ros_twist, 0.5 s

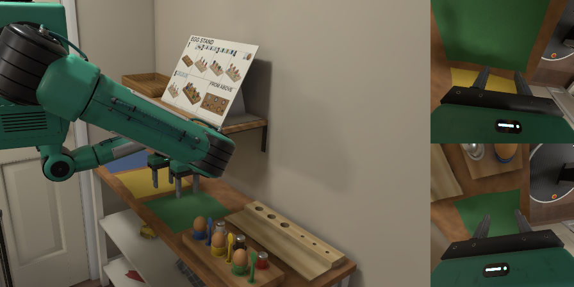R 491 102 128, 0 1 -100, -98 -22 0, 56. L 460 293 78, 0 1 -100, -97 -23 0, 56. Base. Camera 116 -977 741, 38 86 -35, 92 -39 3

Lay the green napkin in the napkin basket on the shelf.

right_twist: {linear: {x: 0.028, y: 0.023, z: -0.092}, angular: {x: -0.01, y: 0.01, z: 0.00}}
right_gripper: {position: 0.056}
left_twist: {linear: {x: 0.000, y: 0.000, z: 0.000}, angular: {x: 0.00, y: 0.00, z: 0.00}}
left_gripper: {position: 0.056}
cmd_vel: {linear: {x: 0.000, y: 0.000}, angular: {z: 0.000}}
